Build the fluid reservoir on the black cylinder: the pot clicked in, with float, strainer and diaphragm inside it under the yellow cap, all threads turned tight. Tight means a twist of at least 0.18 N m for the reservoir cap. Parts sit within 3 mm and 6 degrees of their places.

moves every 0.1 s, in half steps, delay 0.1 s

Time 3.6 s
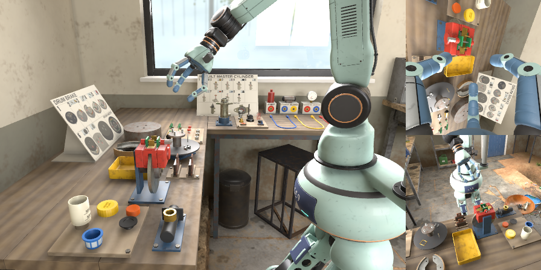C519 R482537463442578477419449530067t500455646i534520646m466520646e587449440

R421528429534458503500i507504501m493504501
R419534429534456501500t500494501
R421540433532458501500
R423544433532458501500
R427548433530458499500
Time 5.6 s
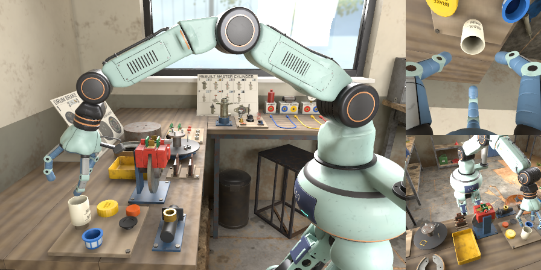C519 R420585408467594494468483407078t500453647i541523647m459523647e521497426

hold
R504516502
R508532503
R510548503
R510556503
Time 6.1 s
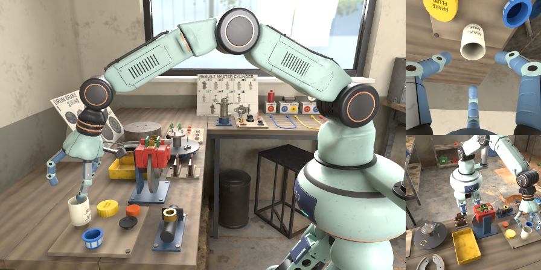C519 R421591408466594494468483407078t500453647i541523647m459523647e521498426

R506558503
R502552502t500505500i496498500m504498500
R500544500
R500532500t500505500i496498500m504498500
R500516500t500508499i489494498m511494498
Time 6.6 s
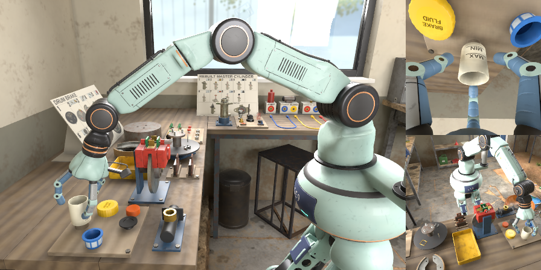C519 R422603409467594494468483407071t500457647i538522647m462522647e518502425

Rt500501500i498499500m502499500
hold
Rt500504501i497498501m503498501
Rt500505500m504497500
Rt500505500
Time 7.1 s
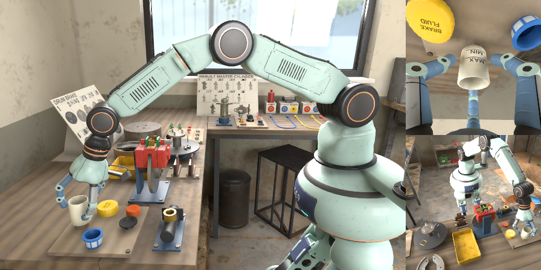C519 R422604409466594494468483407056t500464647i531518647m469518647e518503425

Rt500506500i495497500m505497500
Ri495497500
Rt500505500i495497500m505498500
Rt500501500i499499500m501500500
Rt500513495i483490493m517490493
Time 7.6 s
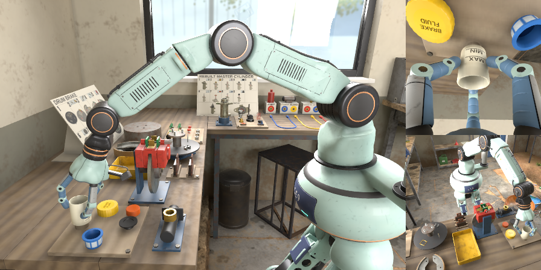C519 R422604409466594494468483407047t500469647i527516647m472516647e518503425

Rt500526488i468482481m532482482
Rt500534481i459477470m540477471
Rt500533482i460477471m538478473
Rt500532483m538478474
hold
